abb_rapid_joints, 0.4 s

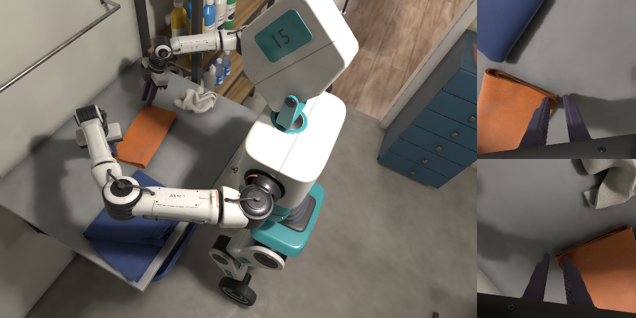R joints 92 21 -97 61 -82 66 -21, 643 -92 205, 21 24 -95, -86 50 -7, 25. L joints 94 31 -100 69 -80 75 -9, 600 181 203, 9 -15 -98, 71 70 -4, 25. Torso joints 334. Base. Camera 3 602 1201, 16 -53 -83, -88 -45 12
T_ROB_R: MoveAbsJ [91.6,20.7,-97.2,61.2,-82.5,66.4,-21.3], vmax, fine, tool0;
T_ROB_R: g_MoveTo 25.1;
T_ROB_L: MoveAbsJ [94.2,31.1,-99.9,68.7,-80.0,74.5,-8.9], vmax, fine, tool0;
T_ROB_L: g_MoveTo 25.1;
Set_torso [333.8];
Set_base [0.0,0.0,0.0];

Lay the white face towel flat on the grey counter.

T_ROB_R: MoveAbsJ [92.2,20.9,-98.3,62.5,-84.8,65.2,-20.0], vmax, fine, tool0;
T_ROB_L: MoveAbsJ [95.0,31.1,-101.0,70.3,-82.5,73.7,-7.2], vmax, fine, tool0;
